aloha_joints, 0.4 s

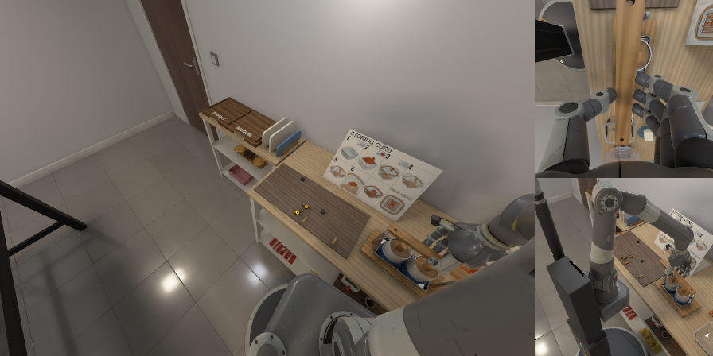R joints -32 8 -59 127 -5 56 -37, 427 -163 238, 3 -1 -100, 98 -20 3, 26, tips 0 -24 174, 30 26 177, 0 26 178, -30 26 177. Torso joints 834. Base. Camera 2 198 836, 51 34 -79, 55 -83 0
[-0.553, 0.143, -1.027, 2.208, -0.081, 0.972, -0.645, 0.17, 0.000, -0.024, 0.174, 0.030, 0.026, 0.177, 0.000, 0.026, 0.178, -0.030, 0.026, 0.177, 0.834, 0.000, 0.000, 0.000]

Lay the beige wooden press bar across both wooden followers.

[-0.541, 0.176, -1.017, 2.190, -0.048, 0.975, -0.667, 0.07, 0.000, -0.004, 0.166, 0.030, 0.014, 0.174, 0.000, 0.013, 0.174, -0.030, 0.015, 0.174, 0.834, 0.000, 0.000, 0.000]
